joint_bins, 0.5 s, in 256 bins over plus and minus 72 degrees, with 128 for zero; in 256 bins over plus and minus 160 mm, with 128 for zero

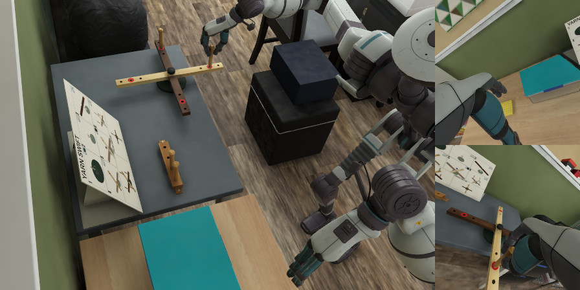R joints 137 126 -90 127 67 -67 36, 404 -697 140, 8 -4 -100, 84 -53 9, 2, tips 22 45 153, 34 72 155, 8 64 154. L joints 111 41 -37 105 57 -111 41, 765 234 342, -1 0 -100, -100 0 1, 119, tips 22 14 152, 30 -130 154, 6 -130 154. Torso joints 326. Base. Camera 1218 364 1210, -40 -47 -78, -82 57 8

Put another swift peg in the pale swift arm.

128 129 124 128 126 130 128 0 128 128 128 128 128 128 128 128 128 127 128 128 128 128 128 128 255 128 128 128 128 128 128 128 128 128 131 128 128 128
